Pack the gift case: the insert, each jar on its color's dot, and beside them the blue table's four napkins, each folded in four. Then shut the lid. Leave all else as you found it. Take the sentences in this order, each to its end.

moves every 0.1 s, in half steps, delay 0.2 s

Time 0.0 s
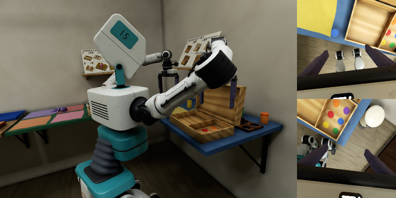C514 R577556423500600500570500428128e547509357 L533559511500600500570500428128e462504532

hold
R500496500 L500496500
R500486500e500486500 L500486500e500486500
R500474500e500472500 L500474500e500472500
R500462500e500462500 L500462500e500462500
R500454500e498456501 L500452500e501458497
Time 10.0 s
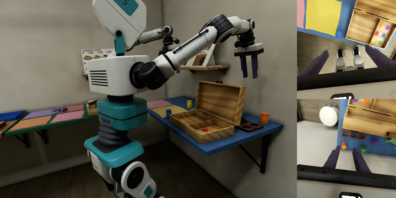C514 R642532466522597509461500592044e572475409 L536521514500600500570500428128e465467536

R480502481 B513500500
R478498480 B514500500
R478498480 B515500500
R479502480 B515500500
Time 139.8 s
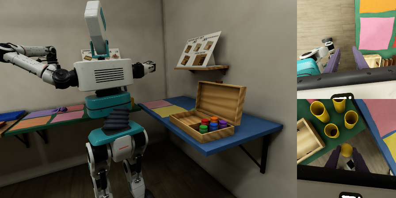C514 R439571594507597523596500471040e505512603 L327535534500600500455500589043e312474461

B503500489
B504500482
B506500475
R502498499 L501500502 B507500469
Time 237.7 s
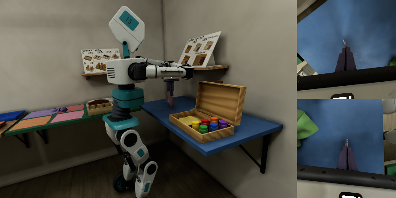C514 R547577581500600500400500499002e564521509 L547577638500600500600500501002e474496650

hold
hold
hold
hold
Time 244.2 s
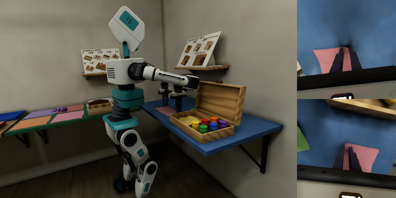C514 R557608555500600500408500462020e564536480 L535608607500600500592500538020e481505645

R503500501 L503500501
R505500502 L506500503
R509498504 L509498504
R513498507 L512498505
R515498506 L515498506
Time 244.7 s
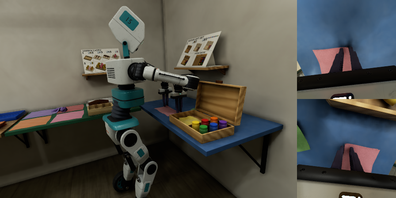C514 R558608555500600500408500461020e564536480 L536608607500600500592500538020e482505645

R516500507 L517500506
R518500508 L518500508
R518500508 L517500506
R517498506 L517498506
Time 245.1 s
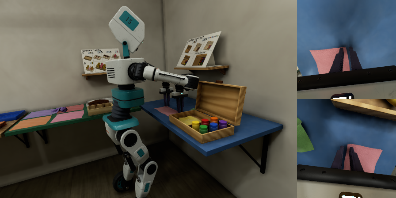C514 R561607556500600500408500461020e564535481 L539607608500600500592500539020e483506644

R515494506 L517496506
R512486505 L512488505
R509478504 L508478502
R505468502 L504464503
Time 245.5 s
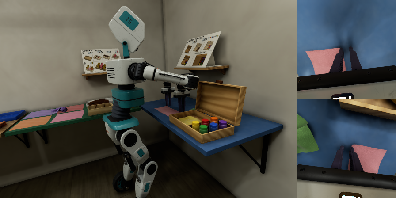C514 R565607558500600500408500461020e564535483 L543607610500600500592500538020e484507643

R500462500 L501460502
R496472500500496500500 L499472503
R495488503500490500505 L496486505500500500503
R492496507500484500500 L493490508
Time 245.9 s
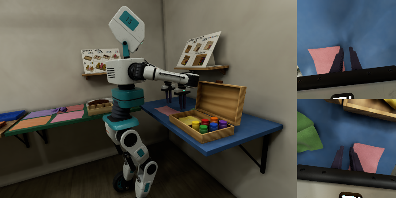C514 R566600558500600500408500461020e565532483 L544600611500600500592500538020e483503644

R486496508500480500509 L490490510500500500507
R482496508500476500500 L486486512
R481494511500470500514 L485484513500500500503
R479492512500468500500 L485482513
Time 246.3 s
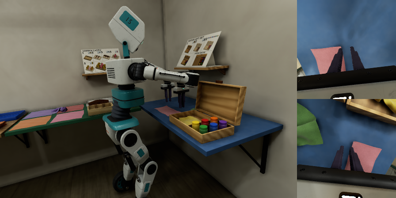C514 R564598559500600500413500451020e565531484 L542597612500600500592499538027e481502645

R479492512500470500504 L486482515500500500504
R481494511500470500500 L485482513e484480509
R481494511500468500505 L486482515499500503503e484482509
R479492512500468500500 L486482515
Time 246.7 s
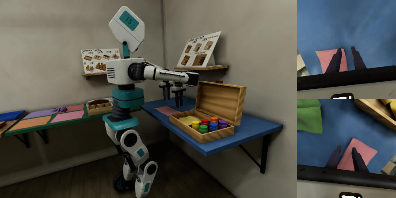C514 R559597562500600500426500433038e565530487 L539593615501600500592499538034e477499648

R479492512498470501505 L483484514500500500503
R479492512498470501500 L482484513
R479494512500468500500 L482486513
R480496509500468500500 L479488512
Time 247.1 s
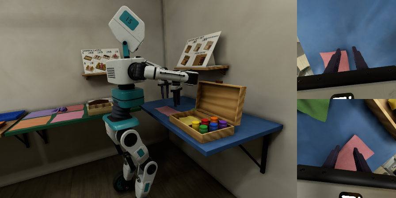C514 R555595564500600500444500417048e566530490 L536590618500600500592500538040e473496651

R479498512501470502500 L476488511
R477500513501470502500 L476490511
R477502513500468500503 L476492511
R477502513500468500500 L475492509
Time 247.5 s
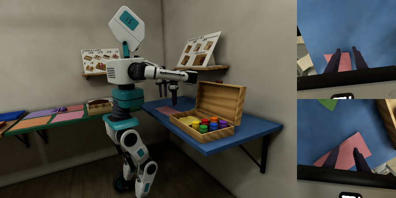C514 R550594567500600500465500406048e566529493 L531587621501600500592499538040e468494654

R477502513500470500500 L475492509500500500503
R477504513500470500500 L475492509
R477504513500468500500 L475492509
R477504513500468500500 L475492509
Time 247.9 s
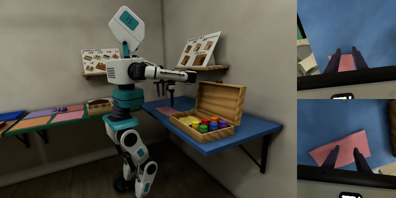C514 R545595569500600500489500401051e565529497 L526585623501600500592499538040e463492657

R477504513500470500500 L475492509
R477504513500470500500 L475492509
R477504513500470500500 L475492509
R477506513500468500500 L475492509
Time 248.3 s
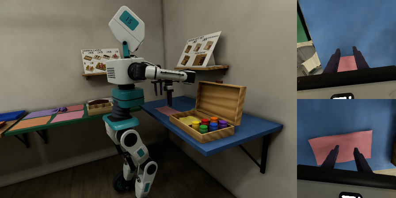C514 R540596572500600500513500401051e565529501 L520583625501600500592499538043e457491659

R481510511500470500500 L475492509
R488524507500482500500 L479492507
R493538504500492500500 L482494505
R497540502 L487496505
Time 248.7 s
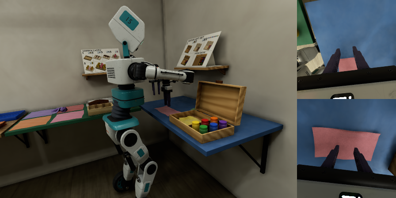C514 R535597575500600500535500407051e564530505 L515581627501600500592499538043e452491661

R500532500 L490498503
R500518500 L495498503
hold
L500500500
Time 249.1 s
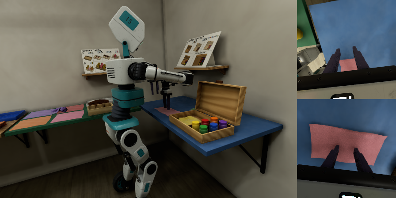C514 R534605575500600500539499408051e563533506 L512580628501600500592499538043e448490662

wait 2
R500502500
R500504500
R500504500
R500504500
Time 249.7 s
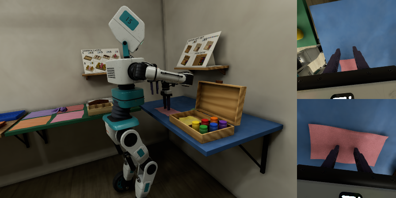C514 R535606575500600500539500408051e563534506 L512580628500600500592500538043e448490662

R499504498
R499504498
R500504500
hold
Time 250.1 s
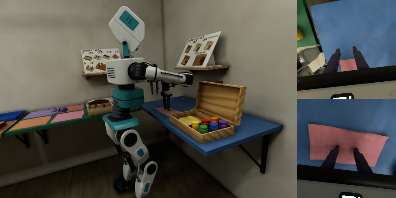C514 R535607575500600500539500408051e563534506 L512580628500600500592500538043e448490662

R500504500
R500504500
R500504500
hold
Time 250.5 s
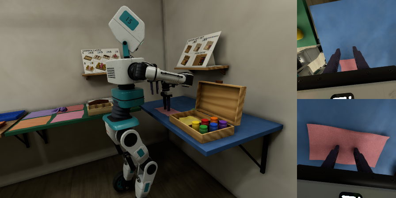C514 R535607575500600500539500408051e562535506 L512580628500600500592500538043e448490662

R500504500
hold
R500502500
R500502500500500500495
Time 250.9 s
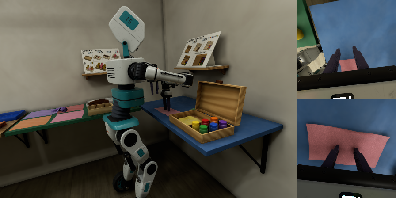C514 R535608575500600500539500408051e562535506 L512580628500600500592500538043e448490662

R500506500
R500508500
R500508500
hold
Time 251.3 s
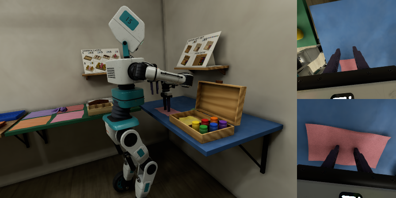C514 R535609575500600500539500408049e562535506 L512580628500600500592500538043e448490662

hold
R500508500500500500494
hold
R501508497498500501497
hold
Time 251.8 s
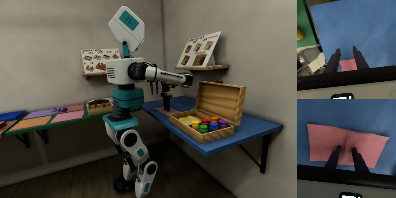C514 R534609575500600500539500408040e562535506 L511580628501600500592499538043e448490662

R501506497500500500495
hold
R501506497500500500496
hold
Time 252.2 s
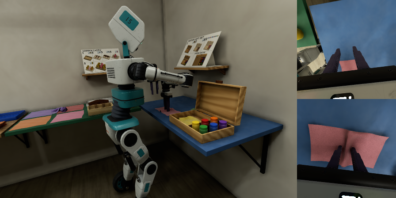C514 R534609575500600500539500408033e562535506 L511580628500600500592500538043e448490662

R500508500500500500495
hold
R499508498498500501496
hold
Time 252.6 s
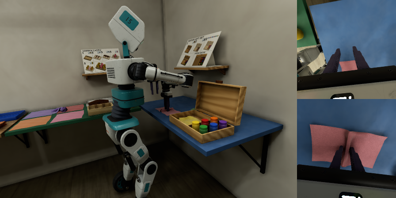C514 R535609575500600500539500408024e562535505 L511580628501600500592499538043e448490662

R499506498500500500496
hold
R501506497500500500495
hold
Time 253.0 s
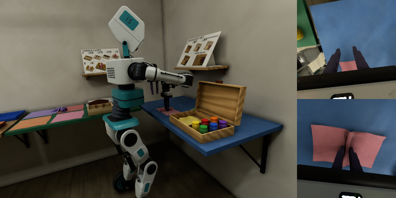C514 R534609575500600500539500408017e562535506 L511580628501600500592499538043e448490662

R500508500498500501493
R500506500498500501493
R499506498500500500495
R501506497500500500495
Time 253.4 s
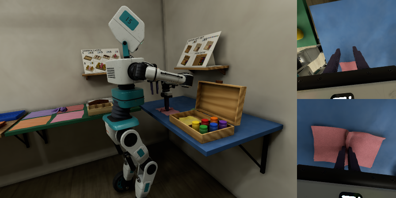C514 R535609575500600500539500408009e562535506 L511580628501600500592499538043e448490662

hold
hold
R499508498
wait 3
R501504497
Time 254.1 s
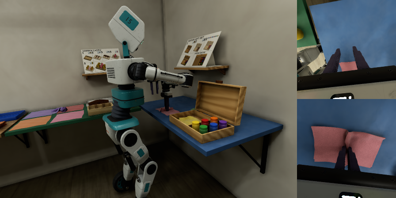C514 R534609575500600500539500408008e562535506 L511580628501600500592499538043e448490662

R501500497
R500494500
R500486500
R500478500
R500474500
R500470500
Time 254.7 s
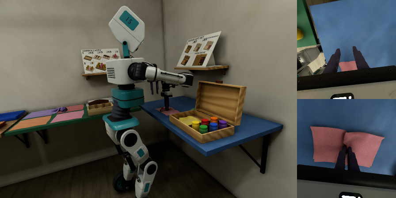C514 R535607575500600500539500408007e563535506 L512580628500600500592500538043e448490662

R500466500
R500462500
R500460500
R500458500
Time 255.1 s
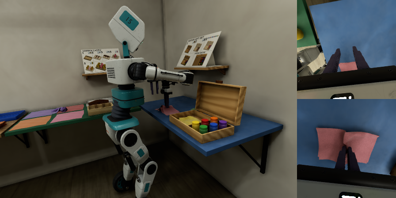C514 R535601575500600500539500408007e563531506 L512580628500600500592500538043e448490662

R500458500
R500458500
R500458500
R500456500
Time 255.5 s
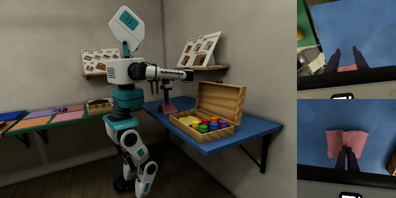C514 R535591575500600500539500408007e564527506 L512580628500600500592500538043e448490662

R499456498
R500458500
R500460500
R500460500
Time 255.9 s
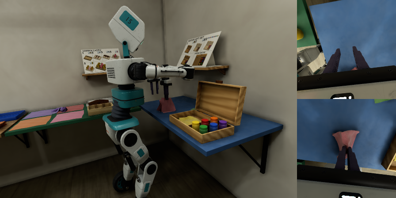C514 R535582575500600500539500408007e565522507 L512580628500600500592500538043e448490662

R500464500
R500470500
R500474500e501472502
R500478500e500468500 Le503494496
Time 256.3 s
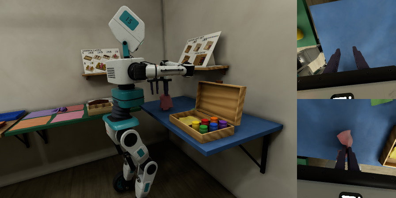C514 R535573575500600500539500408007e565518507 L512580628500600500592500538043e448490662

R500482500e501474497
R500486500
R500492500
R500496500
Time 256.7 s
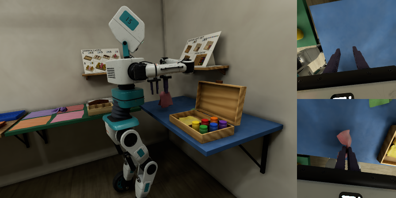C514 R535568575500600500539500408007e565512507 L512580628500600500592500538043e448489662

hold
hold
hold
hold
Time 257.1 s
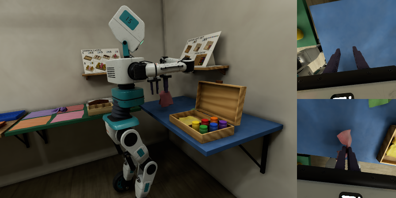C514 R534567575500600500539500408007e565511507 L512580628500600500592500538043e448489662

hold
hold
hold
hold
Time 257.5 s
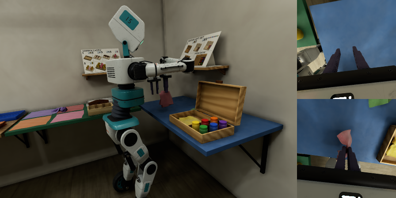C514 R534567575500600500539500408007e565511507 L512580628500600500592500538043e448489662

hold
hold
hold
hold
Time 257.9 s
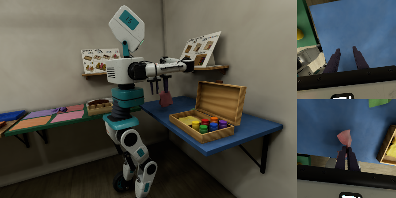C514 R534567575500600500539500408007e565511507 L512580628500600500592500538043e448489662

hold
hold
hold
R503500494
R508500482
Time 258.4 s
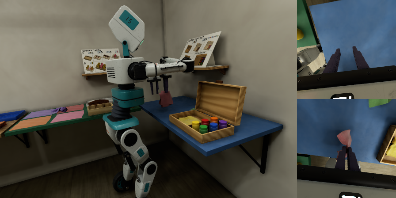C514 R534567575500600500539500408007e565511507 L512580628500600500592500538043e448489662

R513500470500502500500
R515500462
R519500452
R524502445500502500500
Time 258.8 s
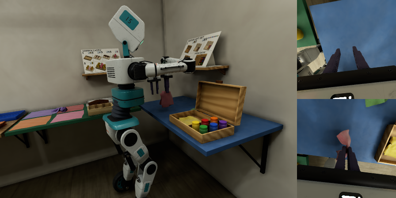C514 R537567570500600500538500407007e566511503 L512580628500600500592500538043e448489662

R527502441
R524502441
R524502441498502501500
R525500442
